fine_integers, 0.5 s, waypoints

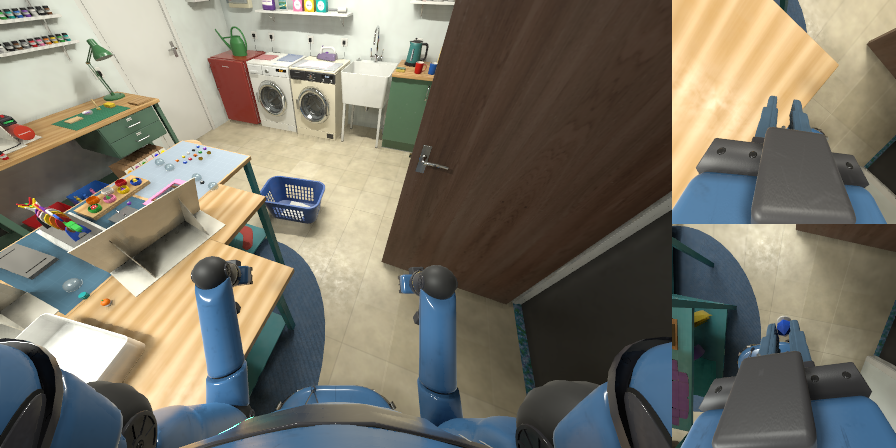R 431 -227 967, 41 0 -91, 0 -100 0, 19. L 450 292 972, 40 5 -91, 14 -99 0, 21. Base. Head 0 49. Camera 108 0 1630, 66 0 -75, 0 -100 0
43110,-22689,96696,30691,-8,6594,1855,45033,29250,97184,-30420,-2095,-6444,2084,0,0,0,-19,8492

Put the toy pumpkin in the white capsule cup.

43142,-22670,96683,30688,-9,6585,1678,48105,40713,98329,-29549,-5327,-6130,3384,-4,2,-4,-47,8492
